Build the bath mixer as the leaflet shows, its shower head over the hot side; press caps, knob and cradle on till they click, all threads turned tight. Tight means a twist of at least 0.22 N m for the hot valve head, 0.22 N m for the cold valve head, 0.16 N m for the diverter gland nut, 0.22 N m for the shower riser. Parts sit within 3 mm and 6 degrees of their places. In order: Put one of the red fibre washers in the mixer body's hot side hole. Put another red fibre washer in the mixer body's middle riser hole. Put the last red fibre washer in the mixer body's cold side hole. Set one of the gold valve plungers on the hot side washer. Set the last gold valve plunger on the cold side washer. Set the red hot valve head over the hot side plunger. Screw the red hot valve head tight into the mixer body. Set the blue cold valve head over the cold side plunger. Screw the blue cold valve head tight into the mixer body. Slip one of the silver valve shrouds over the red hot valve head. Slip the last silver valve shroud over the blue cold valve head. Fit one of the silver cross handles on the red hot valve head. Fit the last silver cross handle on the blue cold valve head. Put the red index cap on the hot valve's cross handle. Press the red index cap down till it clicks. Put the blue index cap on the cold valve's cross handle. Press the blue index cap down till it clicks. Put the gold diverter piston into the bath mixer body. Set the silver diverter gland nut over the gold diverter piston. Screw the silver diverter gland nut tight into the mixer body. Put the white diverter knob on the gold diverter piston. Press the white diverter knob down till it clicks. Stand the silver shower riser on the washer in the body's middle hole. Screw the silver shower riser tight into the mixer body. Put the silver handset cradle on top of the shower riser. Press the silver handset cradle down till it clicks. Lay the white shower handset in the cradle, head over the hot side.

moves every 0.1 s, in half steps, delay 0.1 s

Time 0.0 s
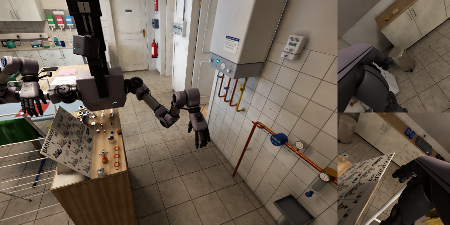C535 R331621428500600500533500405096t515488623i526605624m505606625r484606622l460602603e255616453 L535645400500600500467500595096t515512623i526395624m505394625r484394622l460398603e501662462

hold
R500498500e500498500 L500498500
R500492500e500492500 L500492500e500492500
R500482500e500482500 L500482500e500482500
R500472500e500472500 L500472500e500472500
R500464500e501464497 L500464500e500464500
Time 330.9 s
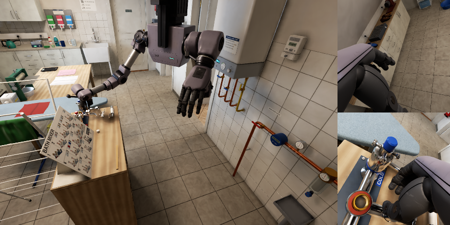C535 R332685522502598482486518597029t517530623i523574626m505573625r489540566l473538559e403626552 L518576372500600500551500586096t515512623i526395624m505394625r484394622l460398603e544593438

R513510515t485485500
R521510521t485487500
R529510529
R545510519
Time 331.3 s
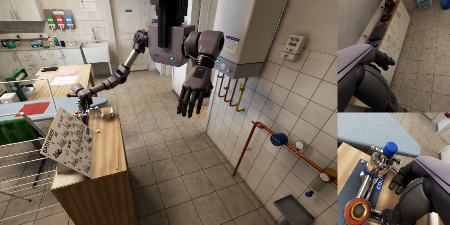C535 R331685525501598482486518597040t515518625i523574626m505573625r489540566l473538559e403627555 L518576372500600500551500586096t515512623i526395624m505394625r484394622l460398603e544593438

R561510495t483499498
R558510471505494496500t480502498
R538510452512492497500t478500498
R522510446518474497500
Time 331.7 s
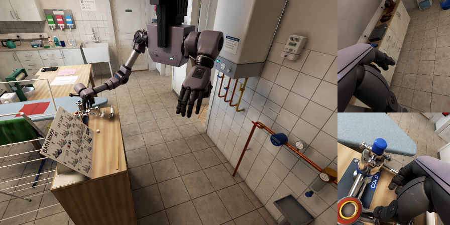C535 R335685525499599484488516598038t529520625i523574626m505573625r489540566l473538559e406629557 L518577372500600500551500586096t515512623i526395624m505394625r484394622l460398603e544593438

R518510453523444500500t476489500
R509508479523418506500t487498499
R494498493512404507500t505503501
R499500498503398503500t510505501
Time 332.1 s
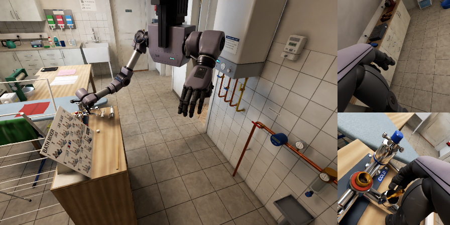C535 R338686517501600498456502590043t504515624i523574626m505573625r489540566l473538559e411629548 L519576372500600500551500586096t515512623i526395624m505394625r484394622l460398603e544593438

R502500501498396501500t510505501
R500500500498398501500t505503500
R500498500498396501500
R502498499498418501500
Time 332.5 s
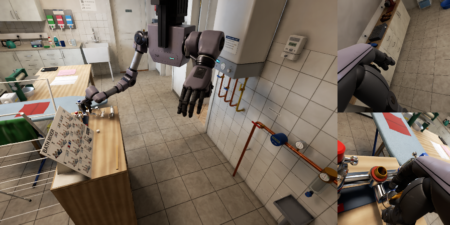C535 R337686517500600501404500529038t514520625i523574626m505573625r489540566l473538559e419637571 L519576372500600500551500586096t515512623i526395624m505394625r484394622l460398603e544593438

R500498500498458501500
hold
hold
hold
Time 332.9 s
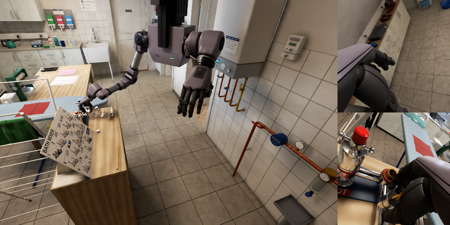C535 R337686517500600500400500501038t515521625i523574626m505573625r489540566l473538559e419637577 L519576372500600500551500586096t515512623i526395624m505394625r484394622l460398603e544593438

hold
R500500500500482500500
R500500500500464500500
R501500502500472500500
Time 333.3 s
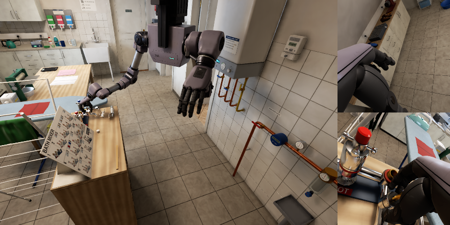C535 R338686517500600500401500489038t515521625i523574626m505573625r489540566l473538559e418637580 L519576372500600500551500586096t515512623i526395624m505394625r484394622l460398603e544593438

hold
R501500498498498499500
hold
R500500500500500500500
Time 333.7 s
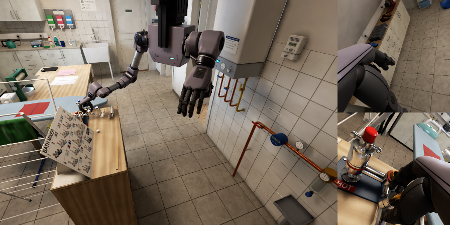C535 R338686517500600500401500484038t515521625i523574626m505573625r489540566l473538559e418637582 L519576372500600500551500586096t515512623i526395624m505394625r484394622l460398603e544593438

R500500500
hold
Rt500502500i500496500m500498500
Rt500506500i499493500m500495500
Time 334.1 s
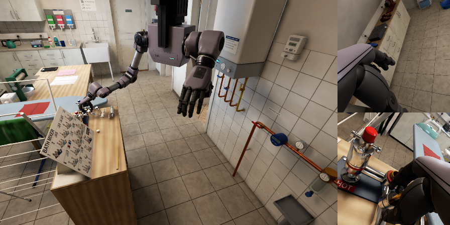C535 R338686517500600500401500484038t515521625i523574626m505573625r489540566l473538559e418636582 L519576372500600500551500586096t515512623i526395624m505394625r484394622l460398603e544593438

Rm500495500
Rt500505500i499493500m500495500
Rt500505500i499493500m500495500
Rt500505500i499493500m500495500
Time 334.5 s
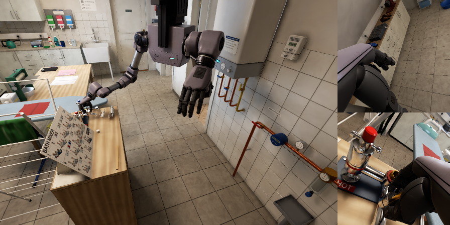C535 R338686517500600500401500484025t515526625i522566626m505567625r489540566l473538559e418636582 L519576372500600500551500586096t515512623i526395624m505394625r484394622l460398603e544593438

Rt500502500i500496499m500499500
Rt502518494i499489496m500493496r500500499l500500499
Rt504534486i499482493m500485493r500500497l500500498
Rt506544478i498476490m500480490
R500500500500504500500t505542479i498476490r500500497l500500498
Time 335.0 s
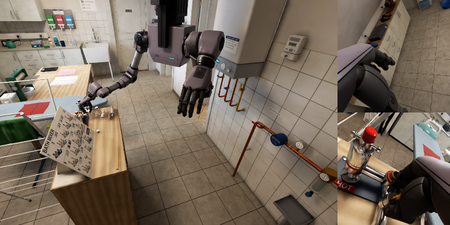C535 R338686517500600500401500484020t515529624i522563626m505565625r489540564l473538558e418637582 L519576372500600500551500586096t515512623i526395624m505394625r484394622l460398603e544593438

R498498501500524500500i498475490m500479490r500500497l500500498
R499498502500548500500l500500498
R499500502502568499500r500500497l500500498
R499500502502578499500
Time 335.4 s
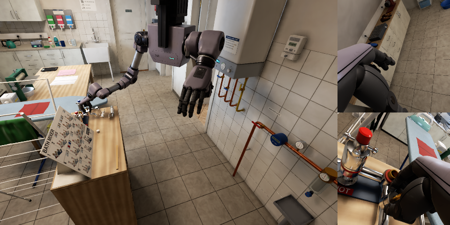C535 R338686517500600499400500508019t514530624i522563626m505565625r489540561l473538555e419637573 L519576372500600500551500586096t515512623i526395624m505394625r484394622l460398603e544593438

R499500502502582499500m500478490r500501497l500501498
R501500502502582499500
R501500502502582499500
R501500504502582499500t507541479r500501498l500501498
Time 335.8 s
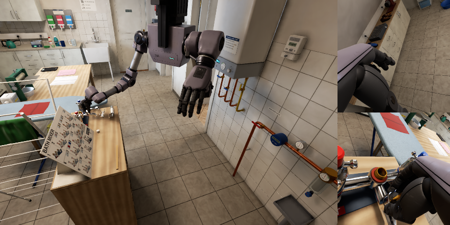C535 R337686517500600499422500562019t513530624i522562626m505565625r488541558l473538553e416634556 L519576372500600500551500586096t515512623i526395624m505394625r484394622l460398603e544593438

R503500503502582499500
R503500503501582498500
R505500503499582498500i498477490m500477488r500502499l500501499
R507500502499582498500
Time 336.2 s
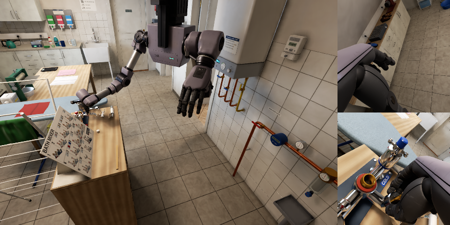C535 R336686517499600500462500593019t511530624i522562626m505566626r488542556l472539552e410627545 L519576372500600500551500586096t515512623i526395624m505394625r484394622l460398603e544593438

R505500503499574498500t513542478
R506500500499560498500
R506500500499536498500t517542478m500477489
hold
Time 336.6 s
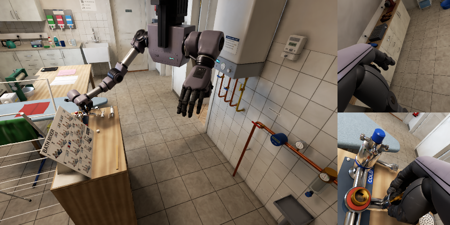C535 R336686518499600500512500599018t506530623i522561625m505565625r488543555l472540551e400615533 L519576372500600500551500586096t515512623i526395624m505394625r484394622l460398603e544593438

R508500498499504496500t521543478i498479491
hold
R501500496t519544477i498477490m500481490
Rt516543477i498473488m500483491
